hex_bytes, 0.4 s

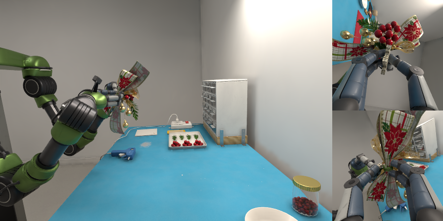R -196 48 709, 47 -4 88, 83 36 -43, 20, tips 0 -28 148, 12 13 148, -12 5 146. L -218 48 767, 40 5 -91, 10 -100 -1, 0, tips 0 7 144, 12 -10 146, -12 -11 147. Camera 364, -1 17 99, 100 6 0

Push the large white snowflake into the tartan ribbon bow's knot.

807803802810809803CC28008698088007E37FF80084B803800800800800800800FFF800800800800800800800800800
